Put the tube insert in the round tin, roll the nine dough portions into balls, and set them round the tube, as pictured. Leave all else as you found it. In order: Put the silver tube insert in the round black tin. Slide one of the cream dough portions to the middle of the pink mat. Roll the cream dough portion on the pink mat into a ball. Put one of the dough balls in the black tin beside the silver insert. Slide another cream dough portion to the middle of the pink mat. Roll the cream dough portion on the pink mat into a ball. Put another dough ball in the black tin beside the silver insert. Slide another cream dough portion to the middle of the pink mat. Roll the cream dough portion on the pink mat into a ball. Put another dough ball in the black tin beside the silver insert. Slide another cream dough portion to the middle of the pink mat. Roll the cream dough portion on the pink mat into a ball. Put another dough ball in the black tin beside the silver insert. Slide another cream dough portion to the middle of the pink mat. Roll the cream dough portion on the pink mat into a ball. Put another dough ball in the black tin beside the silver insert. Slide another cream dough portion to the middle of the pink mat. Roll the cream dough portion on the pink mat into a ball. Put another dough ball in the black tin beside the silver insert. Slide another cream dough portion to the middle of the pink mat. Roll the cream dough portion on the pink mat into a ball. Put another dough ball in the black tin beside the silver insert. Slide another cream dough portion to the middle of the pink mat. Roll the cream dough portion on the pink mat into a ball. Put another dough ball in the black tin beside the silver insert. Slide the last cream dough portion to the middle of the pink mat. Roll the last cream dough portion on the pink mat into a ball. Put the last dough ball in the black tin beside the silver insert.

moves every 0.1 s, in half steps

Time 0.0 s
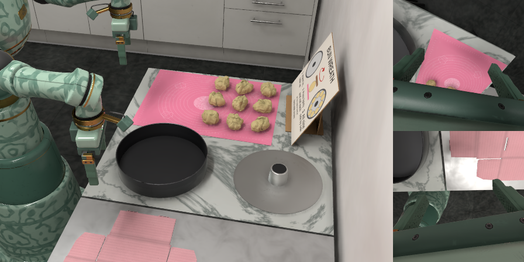C540 R439694453501600500502500400110e377650490 L442688571500600500498500600110e378648601

hold
Le505500509
Le511498524
Le515498530
R499498502 L499498502
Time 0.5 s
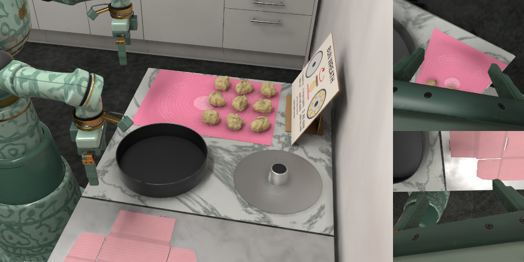C540 R440694453500600500502500400110e377650490 L442688571500600500498500600110e380647605

hold
hold
hold
hold
hold
B502499497
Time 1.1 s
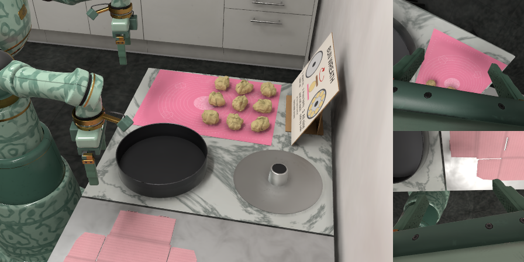C540 R439694453501600500502500400110e377650490 L442688571500600500498500600110e380648606

B507498492
B512497486
B516496479
B521494473
B525493469
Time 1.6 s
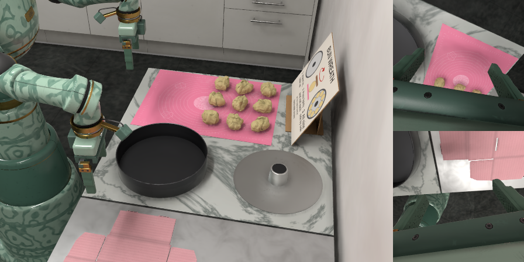C540 R440694445501600500495500400110e380650485 L450687563500600500505500600110e390648601

B526492467
B528492465
B528492465
B527492466
B525492469
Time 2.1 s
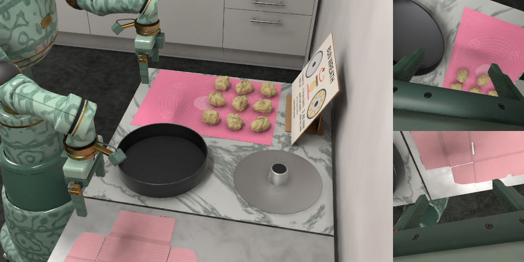C540 R440694428500600500482500402110e386650476 L465688544500600500518500598110e411648589

B521494473
B518495478
B513496484
B507498491
hold
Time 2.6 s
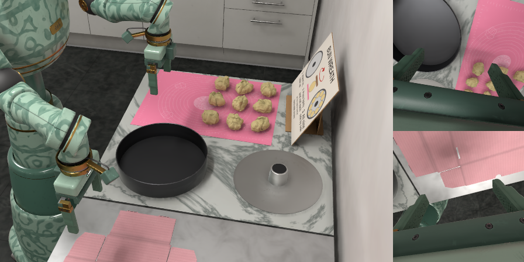C540 R439694418500600500475500403110e388650470 L472688532500600500525500597110e421648581

hold
hold
hold
hold
hold
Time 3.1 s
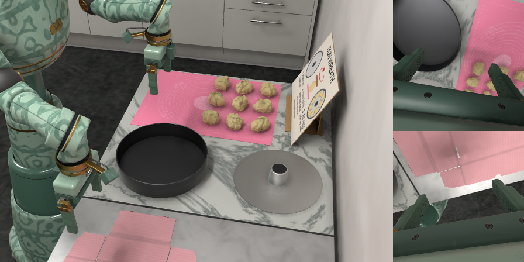C540 R438694418500600500475500403110e388650470 L472688532500600500525500597110e421648581

R500498500497498501500
R502494496495492502500
R506490492490484502500
R508488486486478503500
R512486483482472506500e492500488
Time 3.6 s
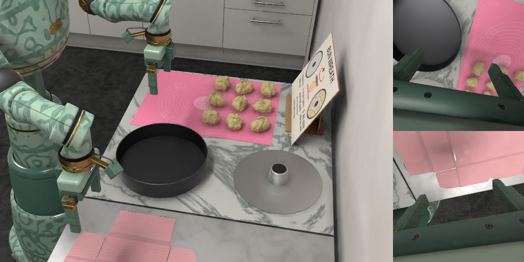C540 R439692417499600492486492401110e388650470 L472688532500600500525500597110e421648581

R516480483477464508500e487500484
R519476482475458509500e488502486
R522474483471452512500e488502486
R528472486468446514500e486502483
R533470490464440517500e484500482
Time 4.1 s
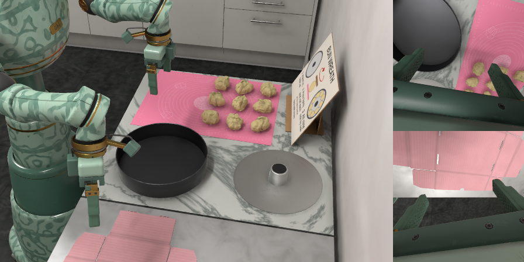C540 R445686412497594466529468410110e385650465 L472688532500600500525500597110e421648581

R537468494461434520500e482500481
R542464498457430523500e479500478
R545462502450428524500e475498472
R548456501442428523500e468496462
R549452502436426523500e464492452
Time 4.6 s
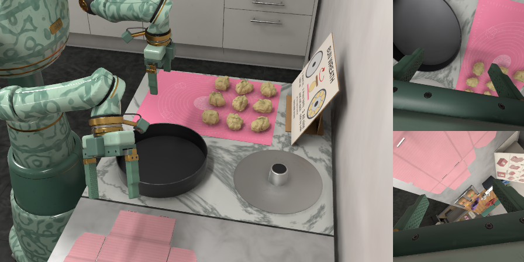C540 R457676411513570430582453468110e379650458 L472688532500600500525500597110e421647582

R553456514431422523500e458488445
R551468539431418525500e453482441
R541488567432412527500e449476437
R529508591433406530500e446468433
R519510597430402527500e449458430
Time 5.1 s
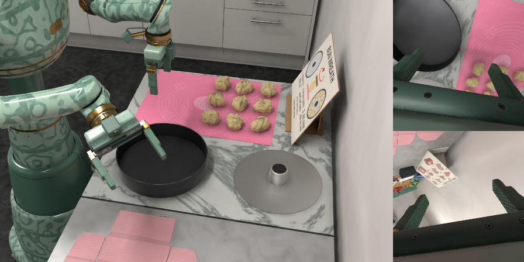C540 R469669423557533424582480553110e367644442 L472688532500600500525500597110e421648581

R522488581425404518500
R529462554423412508500
R532452542424420505500e484446441
R525464543425424507500e489450450
R513488551426424514500e495450455
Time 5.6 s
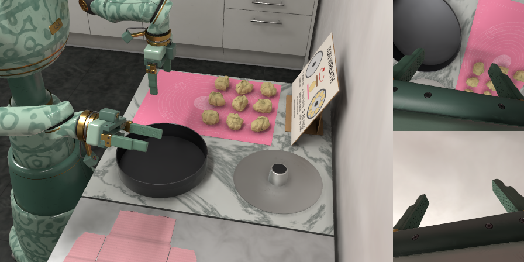C540 R476663441597506478517546587110e360631426 L472688532500600500525500597110e421648582

R500514556428428521500e504452460
R487534560428430526500e510458467
R476548555429432528500
R464554543432434527500
R451556527434436526500
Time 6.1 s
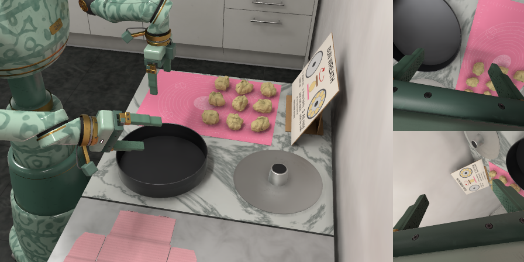C540 R471674457587537534455587521110e363620417 L472688532500600500525500597110e421648581

R442558508438440528500
R437556488440442529500
R434550472444446528500
R431544458447448527500
R431536447451452527500
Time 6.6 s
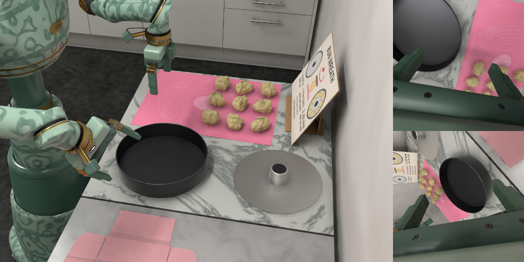C540 R455688454554574540443568454110e365611413 L472688532500600500525500597110e421648581

R434528437453456528500
R439520435458460528500
R444512433463464526500
R448506434466468523500
R455500437470474520500
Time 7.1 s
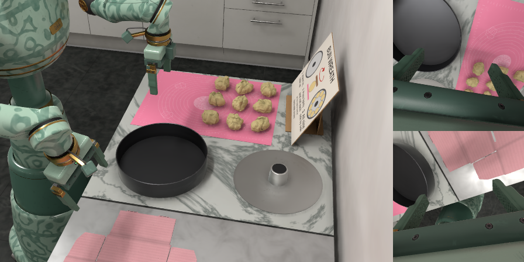C540 R436695435518597519459525412110e365606410 L472688532500600500525500597110e421648581

R461496444474478519500
R468492452480480517500e504484495
R476492459483484514500e506486496
R481492468486490512500
R487494479491492507500
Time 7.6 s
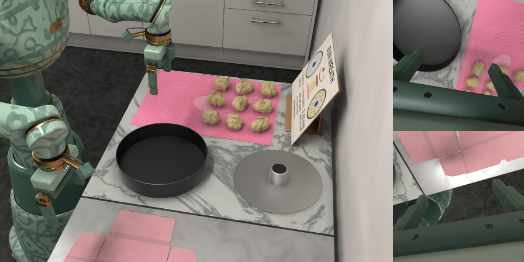C540 R427694423502600502473502404110e365602409 L472688532500600500525500597110e421648582

R494496489494496504500
hold
R500498500500500500500
hold
hold
hold
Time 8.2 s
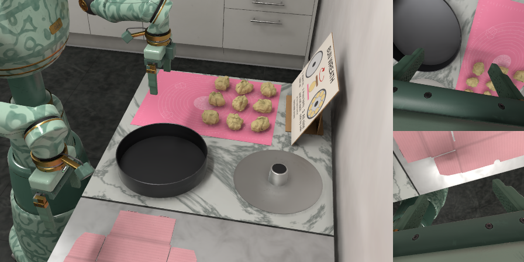C540 R426694421500600500475500403110e365602409 L472688532500600500525500597110e421648582

L500498496501504498500
L504492486500512496500
L505484472498524490500
L507478457498538484500
L506474446501552478500
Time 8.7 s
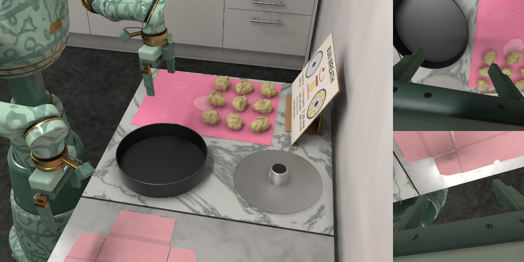C540 R426694421500600500475500403110e365602409 L473684524510600499547497588110e424646581

L506470435502564475500
L502468429505574472500
L497470425510584467500
L491474424514592462500
L486482426520598458500e544468499
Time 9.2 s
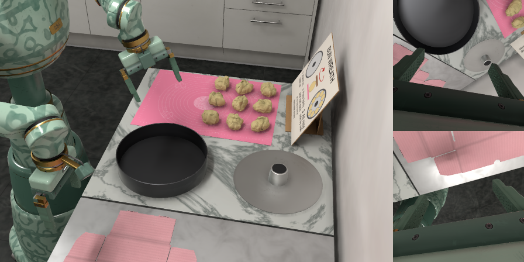C540 R426694421500600500475500403110e365602409 L473676504536593491590468530110e433640578

L483490434525602456500e548464501
L481502444532606455500e543464501
L479512456538606453500e540464502
L481524472544604453500e541462505
L486534487547600455500e540462504
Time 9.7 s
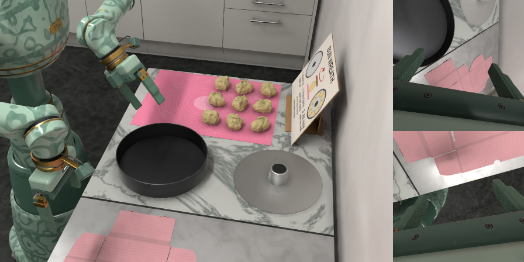C540 R426694421500600500475500403110e365602409 L468680492557578474548443434110e444630577

L491540501549594458500e537462505
L498542514550586460500e534462508
L504544526548578464500e531464509
L509542530545568467500e527466507
L512538533540558472500e522470505
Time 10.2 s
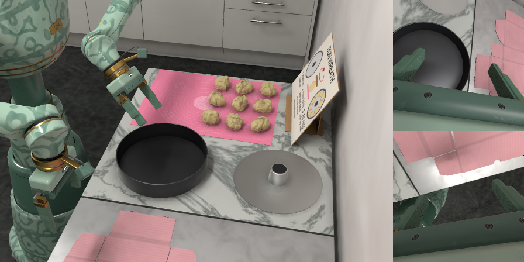C540 R426694421500600500475500403110e365602409 L469691497561571463469478407110e453620579

L512532533534548477500
L512522529526536485500
L508514521517522490500
L504508511509512493500
hold
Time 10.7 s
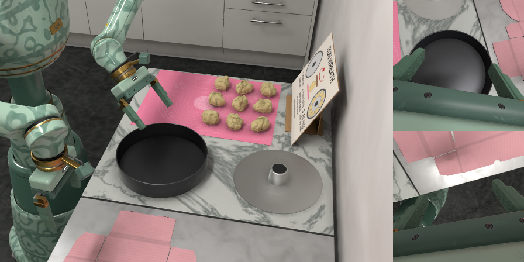C540 R426694421500600500475500403110e365602409 L471696502560570461445500416110e456616580

L500500500502500501500
hold
hold
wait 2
L498498499
Re499502497 Le506502502
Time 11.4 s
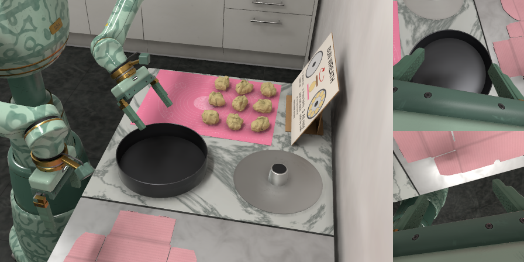C540 R426694421500600500475500403110e365602409 L471696502559571462446500416110e456616580

L499498502
R499498502e497508497 Le507506505
Re494508498 Le507508503
Re495510496 Le509510504
Re495510496 Le509508504
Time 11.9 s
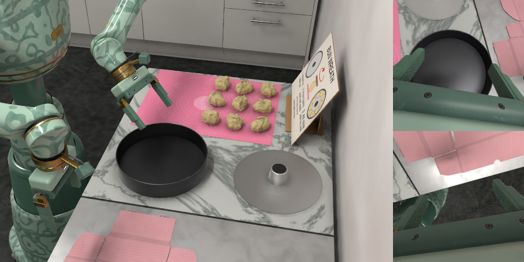C540 R426694421500600500475500403110e364603408 L471696502559571462446500416110e458617581

Re495512496 L500498500e509510504
R500498500e495512496 Le511512505
Re493514495 Le511514505
Re493516495 Le511514505
Re493516495 Le511516505
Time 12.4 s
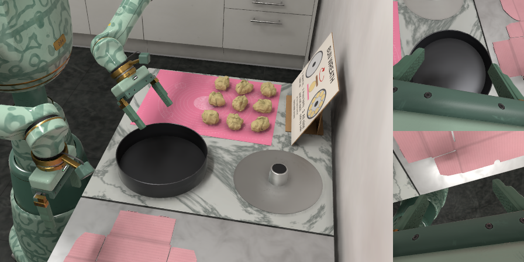C540 R426694421500600500475500403110e362607407 L471696502559571462446500416110e461621582

Re493518495 Le513518506
Re493520497 Le513518506
R500498500e491520496 Le513518506
Re493522497 Le514518504
Re493522497 Le514520504
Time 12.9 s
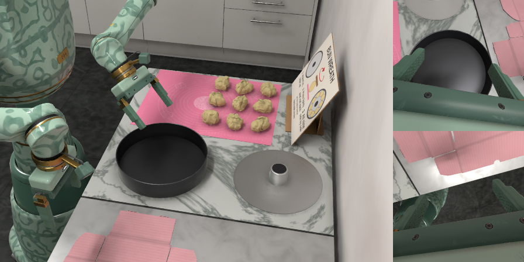C540 R426694421500600500475500403110e360612406 L471696502559571462446500416110e464626583

Re493522497 Le514520504
Re493522497 Le514520504
Re493524497 Le514520502
Re493526497 Le514520502
Re494526498 Le514522502
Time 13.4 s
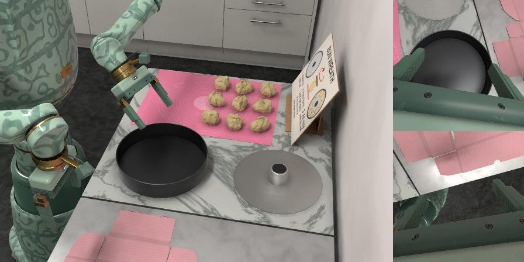C540 R426694421501600500475500403110e358619405 L471696502559571462446500416110e468631584

Re494526498 Le513522501
Re494526498 Le513520501
Re496526498 Le513518499
Re496528498 Le513520499
Re496528498 Le513520499
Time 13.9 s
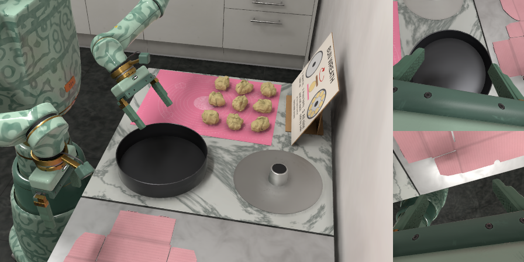C540 R426694421501600500475500403110e356626405 L471696502559571462445500416110e472637584

R500500500e496526498 Le514518497
Re498528499 Le514518497
Re498530499 Le512520497
Re498530499 L500500500e512520497
Re498530499 Le513516495
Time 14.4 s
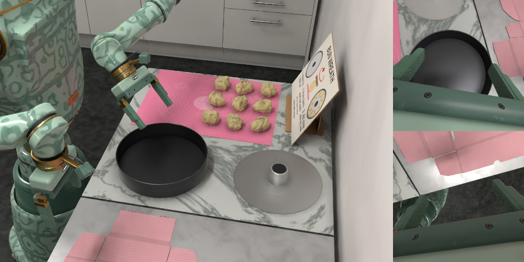C540 R426694421501600499475500403110e356634404 L471696502559571462446500416110e475642584

Re500530500 Le513516495
Re500530500 Le513516495
Re501530498 Le513516495
Re503532499 Le512514492
Re503532499 L500500500e512512492
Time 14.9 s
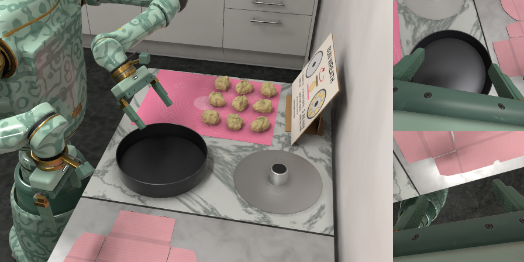C540 R426694421501600500475500403110e355642404 L471696502559571462445500416110e479647582

Re503532499 Le512512492
Re505534498 Le512512492
Re505536498 L500500500e512512492
R500500500e507534499 Le512510492
Re507528499 Le509508493
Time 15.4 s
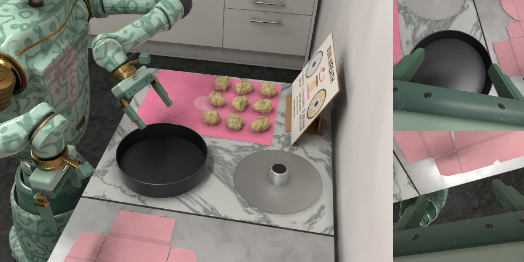C540 R426694421500600499475500403110e356651404 L471696502559571462445500416110e482650580

Re507524499 Le507506494
Re505520498 Le506504496
Re505520498 Le506504496
Re505518498 L500502500e504504495
R500502500e505516498 Le503504497
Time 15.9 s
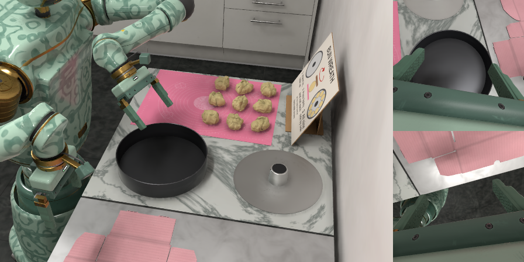C540 R426694421501600500475500403110e358657404 L471696502559571462446500416110e484651579

Re504512500 Le503504497
hold
hold
R500500500e503508499 Le503502499
hold
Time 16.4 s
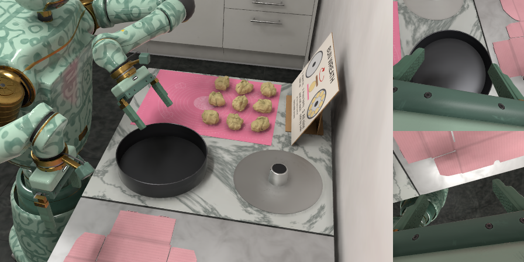C540 R426694421500600500475500403110e359659403 L471696502559571462446500416110e485652579

hold
hold
hold
hold
hold
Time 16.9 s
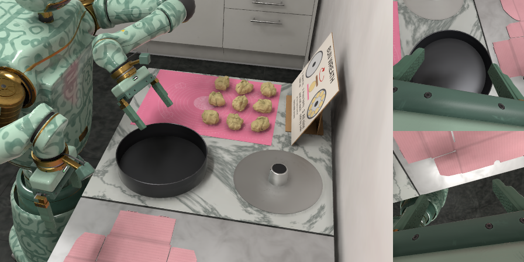C540 R426694421500600500475500403110e359659403 L471696502559571462446500416110e485652579

L526510496498500499480
L553518492497500497500
L579526488497500497500
L593532485497500497500
L598534485496500494500
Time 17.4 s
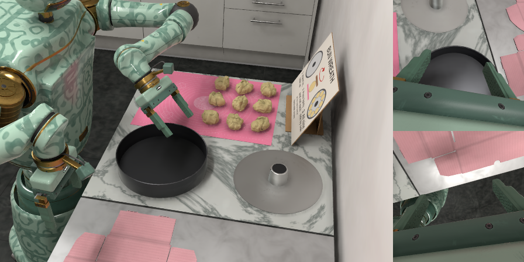C540 R426694421500600500475500403110e359659403 L490702499561569460446500416090e487663585

L600534484496500494500
L600532484496500494500
L600532486496500494500
L600534486496502494500
L600532484496502494500
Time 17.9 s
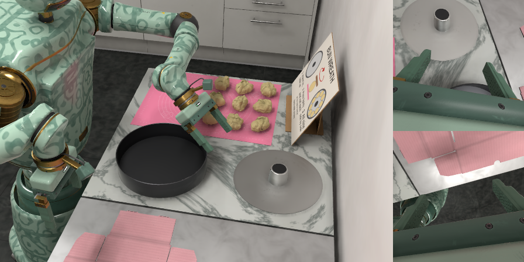C540 R426694421500600500475500403110e359659403 L517712495564565459446500416090e487675589

L600532484494500493500
L600532484494500493500
L600532484496500494500
L596530484496500494500
L582526487496500494500
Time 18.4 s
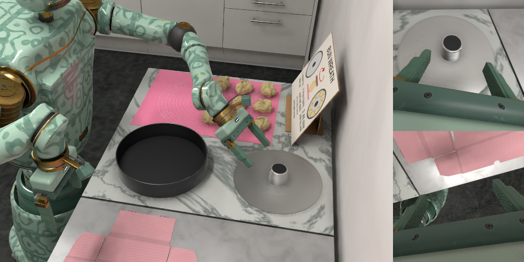C540 R426694421500600499475500403110e359659403 L544721490567561457446500416090e486680583

L565520491
L535510495497500497500
hold
L500498500
hold
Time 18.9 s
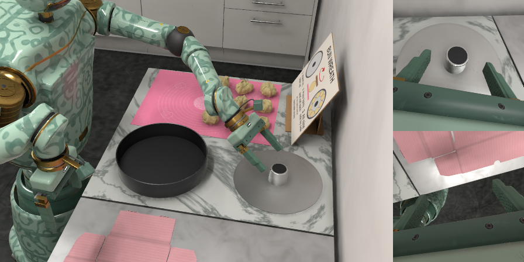C540 R426694421500600500475500403110e359659403 L550723489568559456446500416090e484681579

L501500498
L511516494
L523534486
L529544482
L530546480
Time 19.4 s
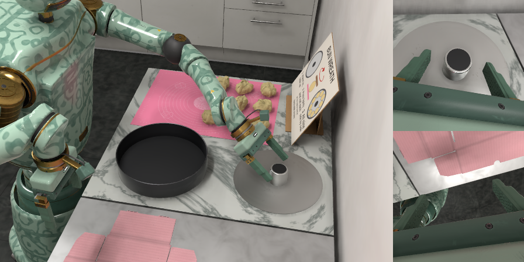C540 R426694421500600500475500403110e359659403 L555730486568559456446500416090e482684572

L524536484
L517522490
L508512497
hold
hold
hold
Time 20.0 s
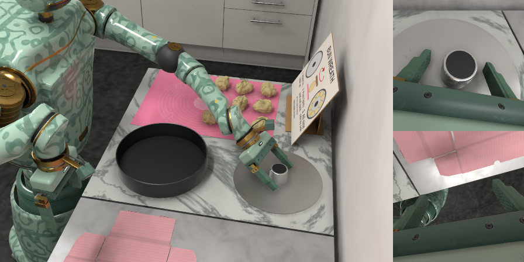C540 R426694421500600500475500403110e359659403 L559736484568559456446500416090e478687563

hold
hold
L500496500
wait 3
L498498499500500500493
hold
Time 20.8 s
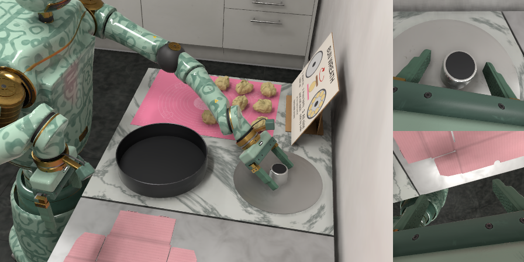C540 R426694421500600500475500403110e359659403 L559736484568559456446500416083e478686563

L499498502500500500493
hold
L500500500500500500493
hold
L498498499500502500493
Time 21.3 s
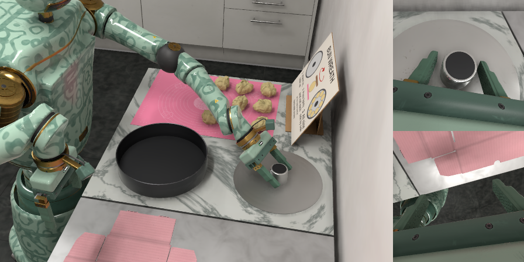C540 R426694421500600500475500403110e359659403 L559736484568559456446500416069e478686563

hold
L499498502500500500493
hold
L499500502500500500493
hold
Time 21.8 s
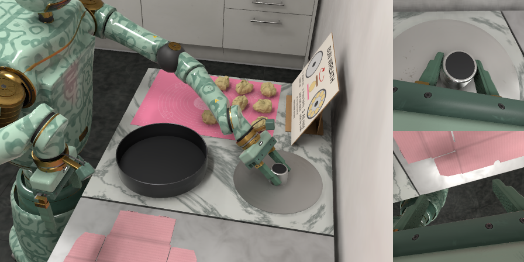C540 R426694421500600500475500403110e359659403 L559735484568559456445500416050e478686564

L499500502500500500493
hold
hold
L500500500500500500504
L497486501
L493464501
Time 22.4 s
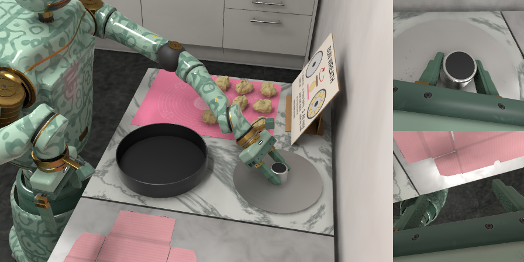C540 R426694421500600500475500403110e359659403 L559734484568559456445500416050e478686564

L483438504
L467420506e527458549
L444424509
L418450513
L402474517
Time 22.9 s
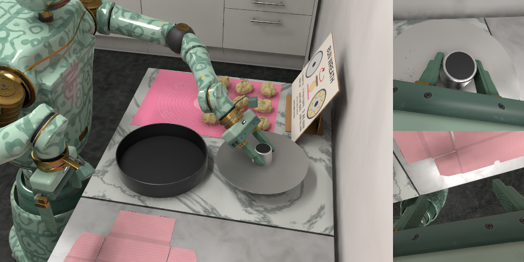C540 R426694421500600500475500403110e359659403 L544718486568559456446500416050e485678578

L397490517
L395498516
L393500515
L393500515
L391500516
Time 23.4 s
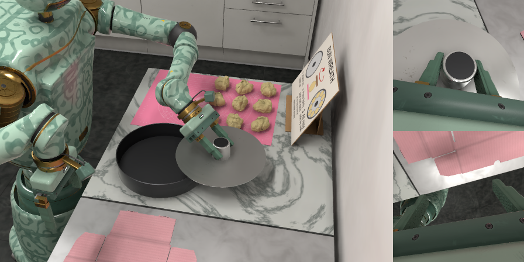C540 R426694421500600500475500403110e359659403 L518717491568559456445500416050e486681587

L393500517
L395500516
L393502515
L393500515
L397502517503500503500
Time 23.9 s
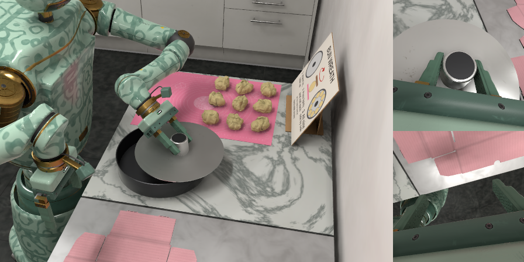C540 R426694421500600500475500403110e359659403 L486717496568559456445500416050e484687585

L408504522507500509500
L424506526512500518500
L443506526515500522500
L465504520511498515500
L483502510506500507500
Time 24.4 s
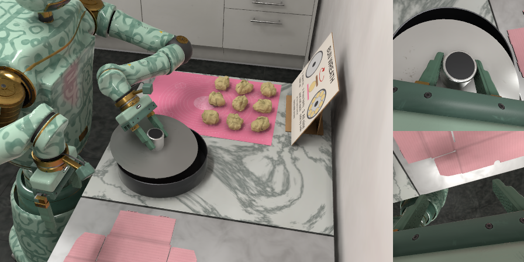C540 R426694421500600500475500403110e359659403 L471719502559571461446500416050e482690580

L495500502
hold
hold
L512502492
L523504486
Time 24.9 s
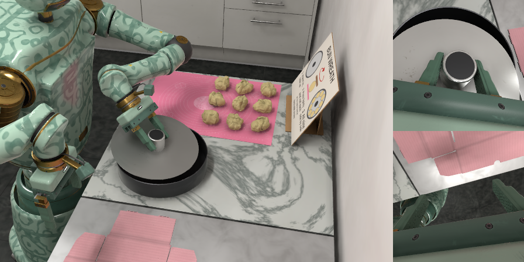C540 R426694421500600500475500403110e359659403 L473720501558572462445500416050e482690580

L526506485
L522508485
L512514492
L503520497498500499500
L500526500495500496500
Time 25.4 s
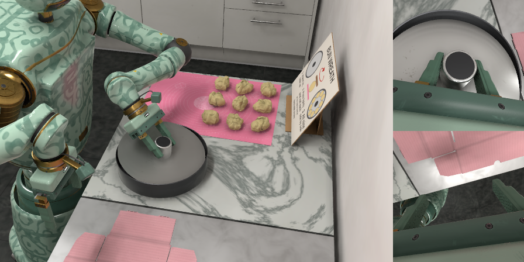C540 R426694421500600500475500403110e359659403 L477724498559571462446500416050e482692580

L497530501493500491500
L497532503492500488500
L496532505492500488500
L496528505492500488500
L494524504493500491500
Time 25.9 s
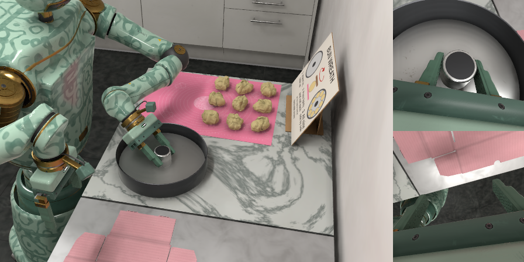C540 R426694421500600500475500403110e359659403 L476733498566561457446500416050e479699583

L497518503494500493500
L497514501498500495500
L497508501
hold
hold
L499504502501500503533
